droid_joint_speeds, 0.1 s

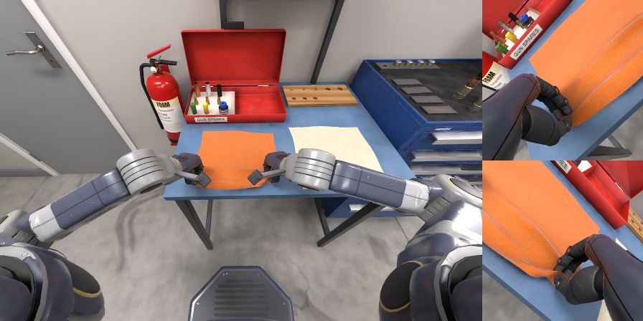R joints 45 69 -90 127 39 -87 65, 407 -95 864, 1 0 -100, 98 20 1, 0, tips 16 45 121, 23 59 124, 6 56 123, -9 41 57, -21 41 52. L joints 59 62 -88 130 39 -86 51, 402 142 863, 1 0 -100, -98 21 -1, 0, tips 16 -41 122, 23 -57 124, 6 -56 123, -10 -41 57, -22 -41 52. Torso joints 486. Base. Head 0 52. Camera 107 0 1340, 62 0 -79, 0 -100 0

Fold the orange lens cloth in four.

[0.00, 0.00, 0.00, 0.00, 0.00, 0.00, 0.00, 1.00, 0.006, 0.083, -0.044, 0.000, -0.042, -0.019, 0.000, -0.038, -0.017, 0.000, 0.000, 0.000, 0.000, 0.000, 0.000, -0.03, 0.02, 0.05, -0.01, 0.04, -0.02, 0.00, 1.00, 0.007, -0.094, -0.042, -0.010, 0.042, -0.019, 0.000, 0.045, -0.017, 0.000, 0.000, 0.000, 0.000, 0.000, 0.000, 0.000, 0.000, 0.000, 0.00, 0.00, 0.00]
